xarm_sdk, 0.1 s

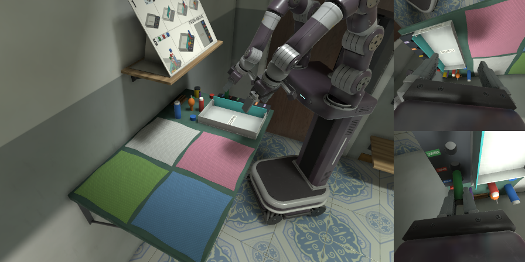R 448 -145 106, 40 -31 -86, 61 79 0, 21. L 440 189 215, 16 -34 -93, 90 45 -1, 94. Base. Camera 794 890 704, -13 -76 -64, -98 18 -1
right.set_servo_cartesian([448.3, -145.3, 105.8, 179.9, 30.6, 142.0])
right.set_gripper_position(190)
left.set_servo_cartesian([440.5, 188.6, 215.0, -179.7, 22.0, 116.6])
left.set_gripper_position(850)
base.move(0.0, 0.0, 0.0)

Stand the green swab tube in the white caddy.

right.set_servo_cartesian([426.1, -127.4, 102.1, 179.8, 30.2, 141.9])
right.set_gripper_position(155)
left.set_servo_cartesian([440.5, 188.5, 215.6, -179.8, 22.0, 116.5])
base.move(0.1, -0.4, 0.0)
